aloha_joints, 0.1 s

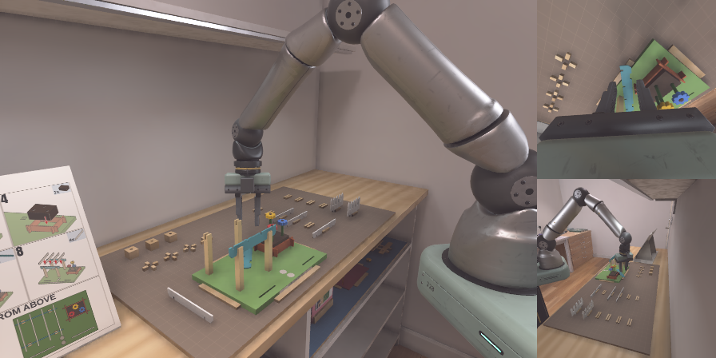R joints 21 39 -26 100 30 54 36, 454 -305 880, 2 17 -99, -99 14 0, 32. Torso joints 502. Base. Camera 521 447 1202, -15 -95 -27, -99 15 0
[0.368, 0.687, -0.446, 1.739, 0.526, 0.939, 0.621, 0.29, 0.502, 0.000, 0.000, 0.000]

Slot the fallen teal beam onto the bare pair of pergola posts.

[0.377, 0.712, -0.435, 1.745, 0.541, 0.911, 0.610, 0.29, 0.502, 0.000, 0.000, 0.000]
